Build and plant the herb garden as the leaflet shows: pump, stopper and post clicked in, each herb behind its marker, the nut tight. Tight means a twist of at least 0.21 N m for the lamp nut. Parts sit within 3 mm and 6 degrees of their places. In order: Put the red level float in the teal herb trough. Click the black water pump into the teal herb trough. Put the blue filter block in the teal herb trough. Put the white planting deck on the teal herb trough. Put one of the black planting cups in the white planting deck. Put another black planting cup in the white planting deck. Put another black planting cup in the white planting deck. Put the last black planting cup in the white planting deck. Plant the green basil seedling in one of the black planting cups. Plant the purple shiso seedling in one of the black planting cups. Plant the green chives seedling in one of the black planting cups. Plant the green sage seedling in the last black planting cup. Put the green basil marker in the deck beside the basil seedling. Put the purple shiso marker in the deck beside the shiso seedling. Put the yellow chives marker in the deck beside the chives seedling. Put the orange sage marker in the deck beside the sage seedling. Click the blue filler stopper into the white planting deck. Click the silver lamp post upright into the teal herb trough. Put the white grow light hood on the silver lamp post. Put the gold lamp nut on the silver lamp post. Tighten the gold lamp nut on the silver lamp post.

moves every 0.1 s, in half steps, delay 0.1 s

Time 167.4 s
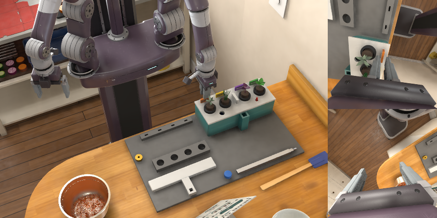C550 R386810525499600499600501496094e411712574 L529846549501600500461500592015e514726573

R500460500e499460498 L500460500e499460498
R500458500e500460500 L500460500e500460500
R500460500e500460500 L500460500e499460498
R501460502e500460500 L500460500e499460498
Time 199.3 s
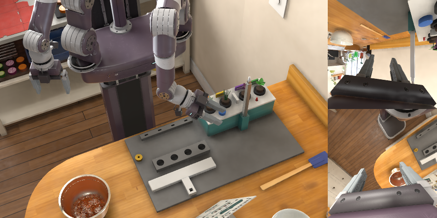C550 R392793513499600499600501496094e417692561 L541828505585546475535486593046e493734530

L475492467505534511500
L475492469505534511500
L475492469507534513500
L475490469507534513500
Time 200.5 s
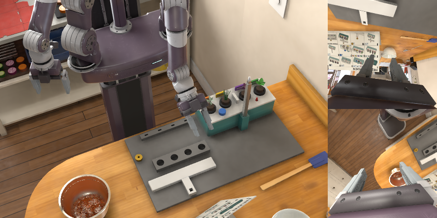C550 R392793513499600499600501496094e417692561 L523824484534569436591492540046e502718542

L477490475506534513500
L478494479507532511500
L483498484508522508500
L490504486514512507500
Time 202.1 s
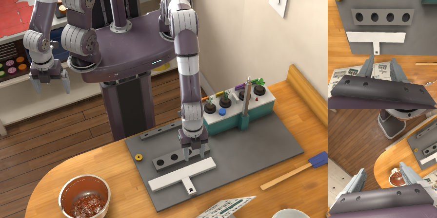C550 R392793513499600499600501496094e417692561 L512845471502600490597501525046e508732524

L471572477514478505500
L479552485509484504500
L488526495
L496506501
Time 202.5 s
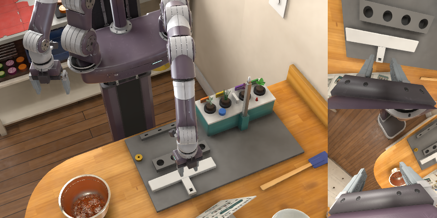C550 R392793512499600499600501497094e417692561 L507859467500600502592500538046e506751516

L501498502498500501500
hold
L501498502
L501504502
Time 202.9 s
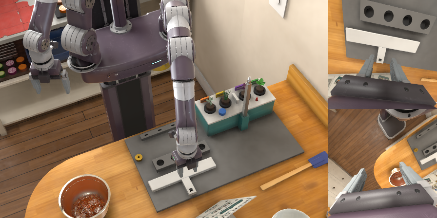C550 R392793513499600499600501496094e417692561 L507859467499600501592500539046e505752515

L499524502
L498548501
L498570501498500499500
L501578502496498499500
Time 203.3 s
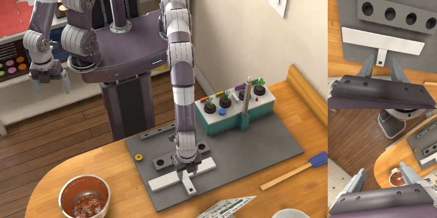C550 R392793513499600499600501496094e417692561 L507867466500600501592500539046e505757514

L501562502
L501542502
L501522502
L501510504
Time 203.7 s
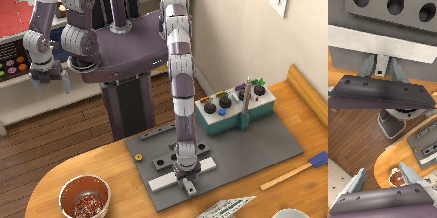C550 R392793513499600499600501496094e417692561 L506879467500600500592500539046e505769513

hold
hold
L500498500500500500460
L500498500500500500460
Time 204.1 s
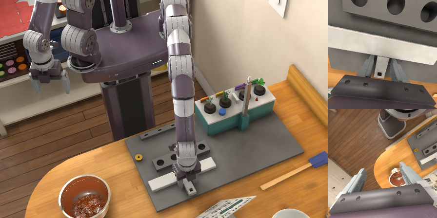C550 R392793513499600499600501496094e417692561 L507880467500600500592500539046e505770513

L501498502500500500466
hold
hold
L506484513
L514464529
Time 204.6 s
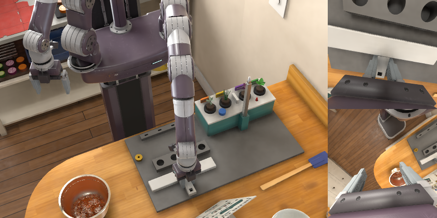C550 R392793513499600499600501496094e417692561 L507880467500600500592500539029e505770513

L522442546
L530426558500500500500
L533416564
L532416566
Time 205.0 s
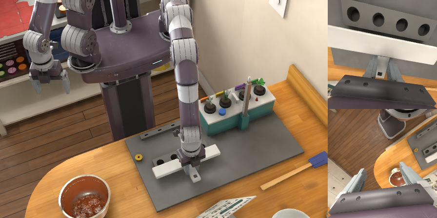C550 R392793513499600499600501496094e417692561 L512867476500600498592501539029e508754516

L532416566
L532416566
L534418566
L534418566
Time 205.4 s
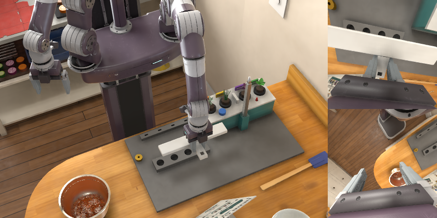C550 R392793513499600499600501496094e417692561 L519849489500600498592501539029e512734525

L532418566
L532418566
L532418566
L532416566
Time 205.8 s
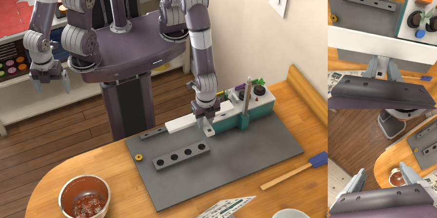C550 R392793513499600499600501496094e417692561 L526832503500600498592501539029e516718538

L534416566
L534418566
L531420564
L531420564
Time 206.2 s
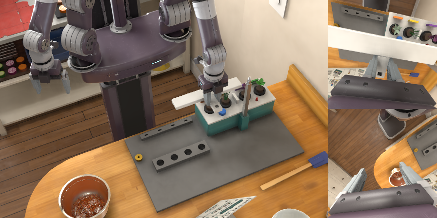C550 R392793513499600499600501496094e417692561 L533815516500600498592501539029e516704556

L530426560
L529434554
L524452543
L514474529
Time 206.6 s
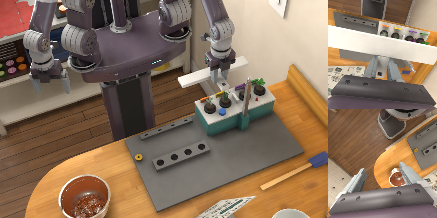C550 R392793513499600499600501496094e417692561 L539800528500600498592501539029e513696572

L508490514
hold
hold
hold
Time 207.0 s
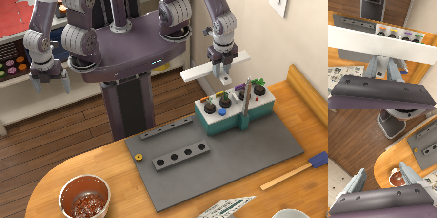C550 R392793513499600499600501496094e417692561 L541798531500600499592500539029e512695576

hold
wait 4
L526498512
L556498525
L581500532
